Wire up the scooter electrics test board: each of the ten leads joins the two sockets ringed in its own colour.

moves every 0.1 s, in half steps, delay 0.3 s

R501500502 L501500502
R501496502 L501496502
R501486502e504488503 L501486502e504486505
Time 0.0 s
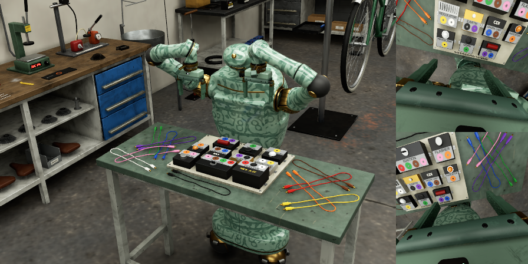C525 R486684733500600501416500555110e442649787 L559683712501600500417500555110e615656677

R502474504e507476506 L502474504e507474510
R504462505498500501500e509466509 L503464505498500501500e509464514
R504456503e511460510 L503456505e510458515
R501450502e514454511 L501450502e511452519
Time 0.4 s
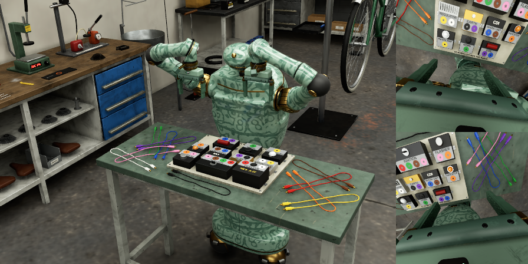C525 R486682733500600501416500555110e443648788 L559681712501600500417500555110e615655677

R501454502e511456510 L501454502e510454517
R501458502e511458508 L501460502e509458514
R500458500e511458508 L500458500e509458514
R501458502e511458508 L500458500e509458514
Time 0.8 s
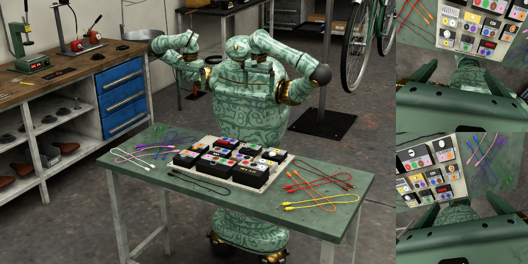C525 R487673734500600500416500555110e445640790 L559671712500600500417501555110e617646681

R501460502e511458508 L501460502e509458514
R500460500e511458508 L501460502e509458514
R500460500e510460506 L500460500e508460512
R500462500e508460507 L500462500e507460510
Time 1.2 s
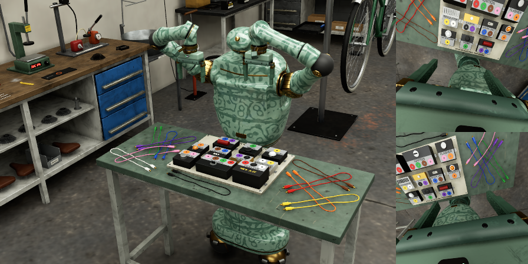C525 R487664734500600500416500555110e448631792 L559663712501600500417501555110e619637684

R500460500e508458507 L500460500e508456512
R501458502e510456506 L500458500e508456512
R501456502e510456506 L500456500e508456512
R500458500e509458505 L500458500e507456510
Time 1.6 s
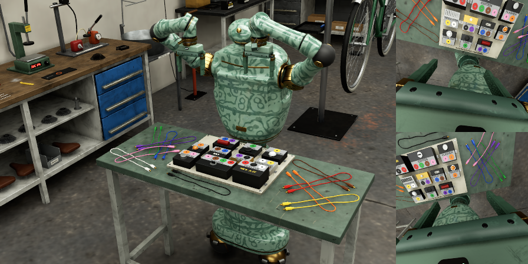C525 R487655734500600500416500555110e450622793 L559654712501600500417501555110e621628686

R499460498e509456505 L500458500e507456510
R500458500e510454506 L500456500e506454513
R500458500e509456505 L500458500e505456511
R500458500e509456505 L500458500e505456511
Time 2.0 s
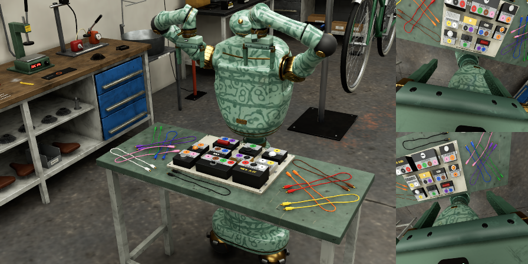C525 R487646734500600500416500555110e452613794 L559645712501600500417501555110e622618689

R499462498e506458504 L499462498e506458508
R499470498e503464501 L499470498e504462505
R500482500502500499500e500476500 L500482500e504474503
R500494500e500490500 L500494500
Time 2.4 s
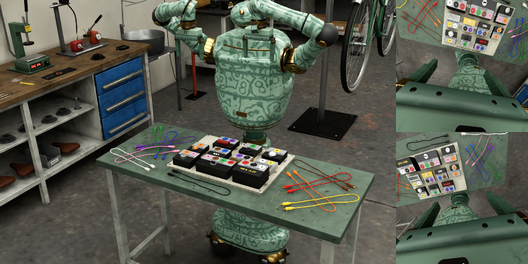C525 R486638734500600500416500555110e454603796 L559636712501600500417501555110e623609691

L500498500502500499500
hold
hold
L501498502
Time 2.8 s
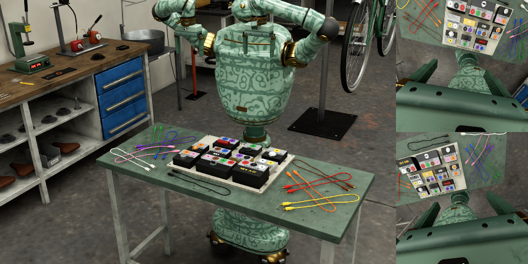C525 R486635733500600501416500555110e454598796 L559634712501600500417501555110e624603692

hold
hold
L497502504504500503500
L497504508506498504500e504506498
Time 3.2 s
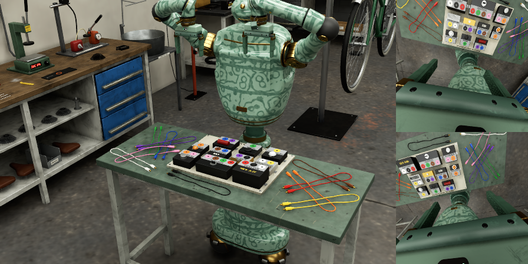C525 R486635733500600501416500555110e454598796 L559634712501600500417501555110e624603692

L494506512511496504500
L492506515514496507500e507508497
L487508519520494508500e509508496
L486508527524492509500e510512493
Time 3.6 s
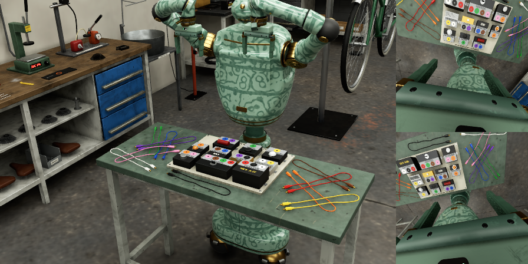C525 R486635733500600501416500555110e454598796 L558634712499600504416497554110e624604691

L483506530529490510500e509518491
L479502534535488512500e511522490
L477498540539484512500e511522490
L473492546545478512500e513524490
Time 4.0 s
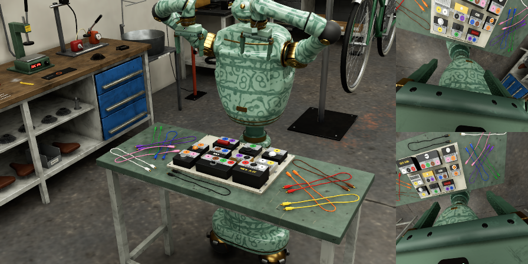C525 R486635733500600501416500555110e454598796 L555636717493598519414485548110e625606690

L470482549553474510500e515528489
L468470549560470509500e516532488
L463456544568466508500e519534489
L460442537575460504500e520534491
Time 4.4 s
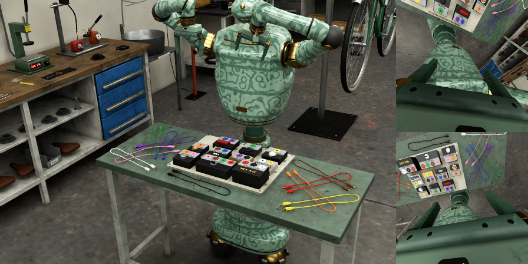C525 R486635733500600501416500555110e454598796 L550636726481587546411465528110e627611688

L456430523583456498500e525534492
L453420504590452493500e526534494
L451414481595450486500e523538493
L449414453603448480500e524538495
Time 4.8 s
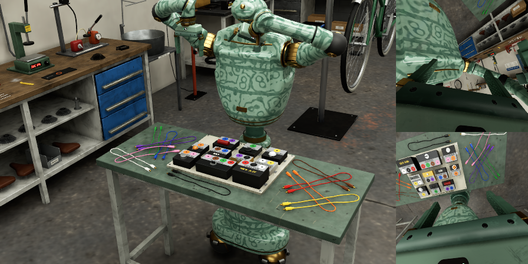C525 R486635733500600501416500555110e454598796 L542625735461555574410459483110e631617686

L449420425611448476500e527542496
L451438397617450471500e528542498
L454460371621450467500e525536501
L460492351622452464500
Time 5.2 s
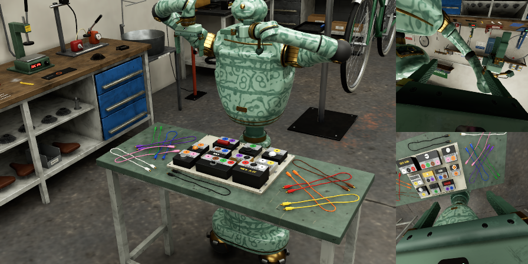C525 R486635733500600501416500555110e454598796 L531608729435506576424501435110e635624685

L471526341625454461500
L485564337629454459500
L499600343629454459500
L513634359628454457500
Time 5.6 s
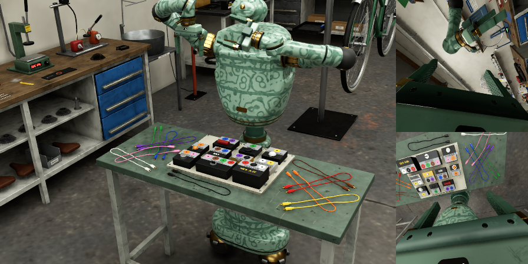C525 R486635733500600501416500555110e454598796 L521603700410475536458574448110e641632685

L529656384625456456500
L548666411617456458500e529522515
L567672435610454457500e529528515
L580670462603454456500e529526515
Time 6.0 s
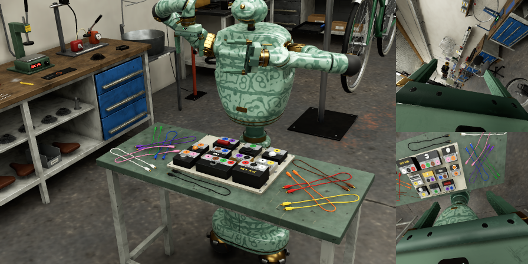C525 R486635733500600501416500555110e454598796 L522626670401496487492596526110e647639687

L589658487593454458500e523518516
L597630494576454460500e526516517
L604604495561454460500e524510517
L603584498549458463500e521508517
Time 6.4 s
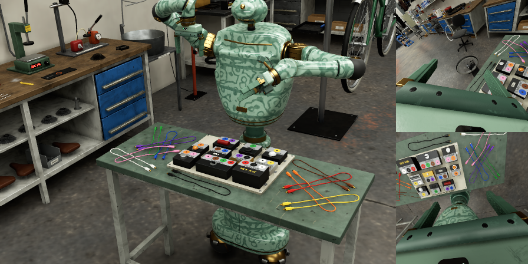C525 R486635733500600501416500555110e454598796 L537662658415544470496550587110e653644690

L603572502543460464500e521504517
L601562507539462466500e518504516
L593548514534464468500e516506515
L586538517527468469500e515506513
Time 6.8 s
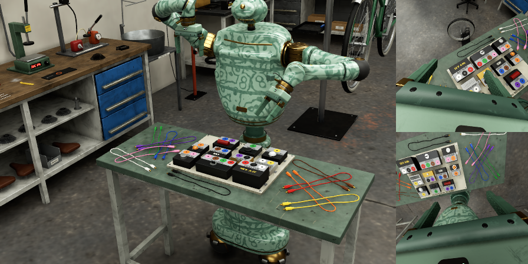C525 R486635733500600501416500555110e454598796 L559684658442577473474513596110e659647694

L578532516522474472500
L571524515519478475500
L561518513515480480500
L550512512512482483500
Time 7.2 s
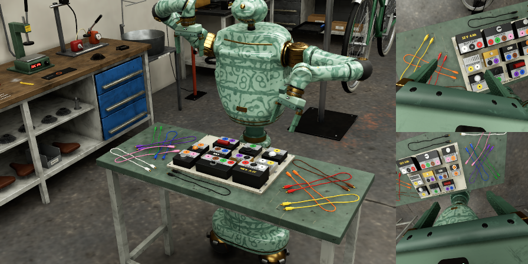C525 R486635733500600501416500555110e454598796 L578694661467593482452500587110e663648698

L541508512510486484500
L532506507507490488500
L522504505505494491500
L512502503
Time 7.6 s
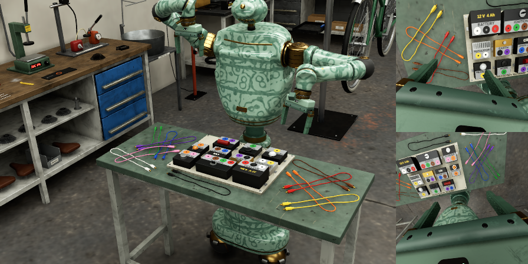C525 R486635733500600501416500555110e454598796 L591697664483598488439499580110e666648700

hold
L501498502
hold
hold
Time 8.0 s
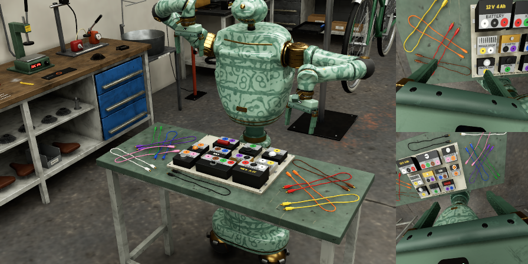C525 R486635733500600501416500555110e454598796 L595698665488599491436500577110e667647701

hold
R503500501499500498500
R506502499498502496500
R510504498496502491500e495504503
R515506495496504486500e491508504
R521506492495506480500e488512503
R529508491494508474500e486516504
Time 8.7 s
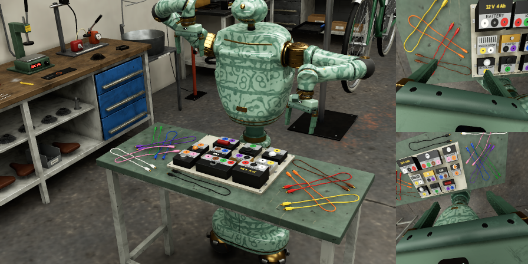C525 R487635733502600500417501555110e454598795 L595698665488599491437500577110e667647701

R535506490494512469500e483518506
R541502487494514463500e480522505
R549494486495518456500e479524508
R555488485496524449500e476530509
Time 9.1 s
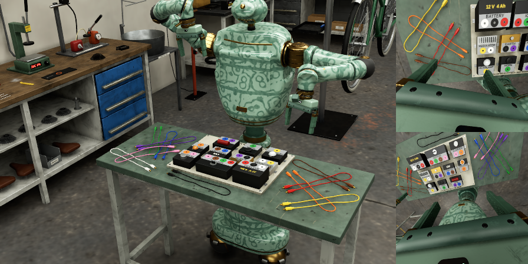C525 R491637731515599496420515558110e452601796 L595698665488599491437500577110e667648701

R558476483499528443500e475532512
R558462482502532435500e473536513
R552448480508538428500e472538516
R542434476513542421500e472540520
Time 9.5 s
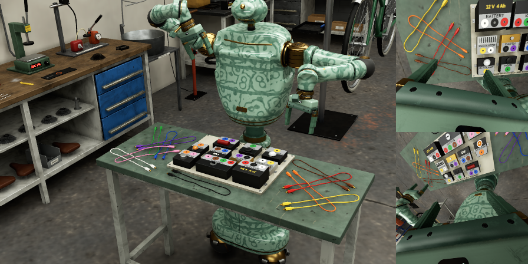C525 R501636728543589489437539567110e447606798 L595698665488599491437500577110e667648701

R528420471521546415500e473542522
R508410465530548408500e475544521
R485402459537550401500e474546525
R456404454542550398500e477544526
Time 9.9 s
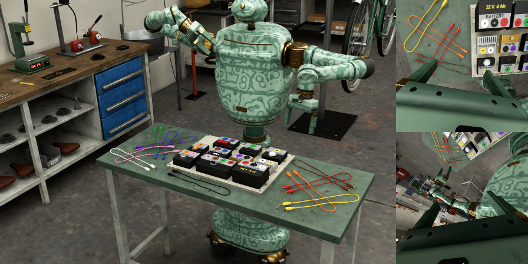C525 R512626723577559476483556581110e442613801 L595698665488599491437500577110e667647701

R427416448550548395500
R399432446556548389500
R373456443562546384500
R356488449564544383500
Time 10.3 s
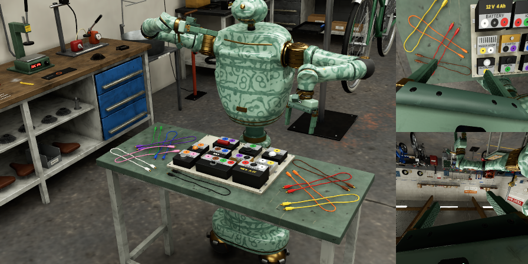C525 R510606715588508453545522587110e437622806 L595698665488599491437500577110e667648701

R345524454566544382500
R344558465564542383500
R349592481566542382500
R362620499566542387500e495536540
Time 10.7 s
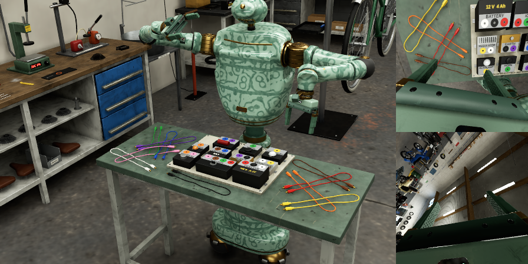C525 R484597703556475422555441559110e433631813 L595698665488599491437500577110e667647701

R378642518566544391500e497534539
R403656539565544398500e498530543
R427660557564544406500e500524542
R439664577563546415500e503520543
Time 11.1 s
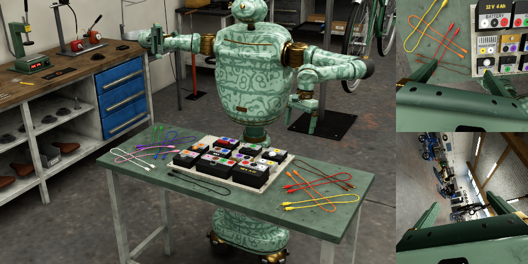C525 R453615698510490401493401509110e431639821 L595698665488599491437500577110e667647701

R450660595561548427500e504518547
R457652611560550436500e506514546
R473636617556548445500e508512545
R486616620553544453500e509508538
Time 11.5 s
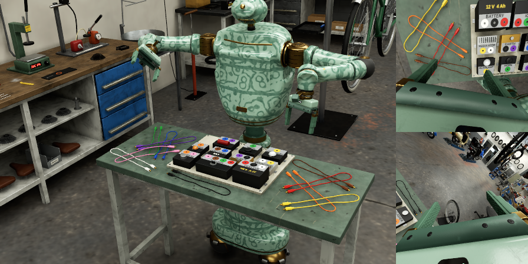C525 R436649710487537408428432483110e431644830 L595698665488599491437500577110e667648701

R497600619551542458500e509506533
R503582614547538464500e509506533
R507564603542532471500
R510552595538528478500
